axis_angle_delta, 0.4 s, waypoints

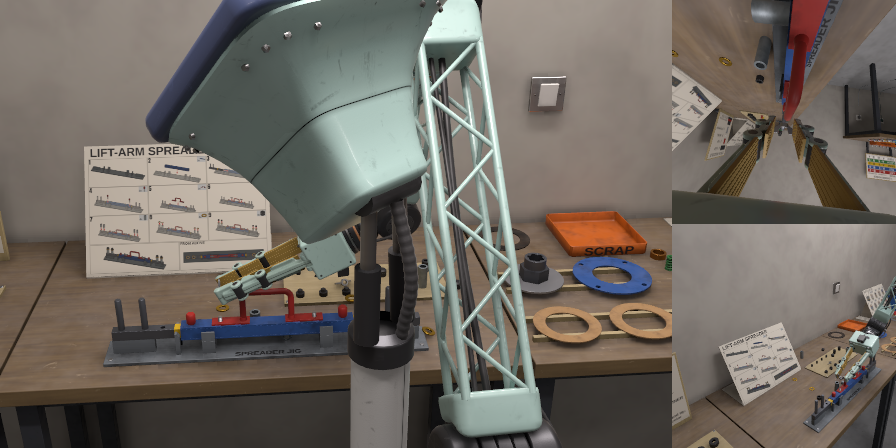R 720 27 132, 42 79 -43, -88 47 0, 35. Base. Camera -490 549 869, 77 -48 -42, -53 -85 0

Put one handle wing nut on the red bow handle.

position: 0.0 0.2 -3.6; rotation: 0.81 0.08 0.57 0.8; gripper: 2.5
base: 0.0 0.0 0.0
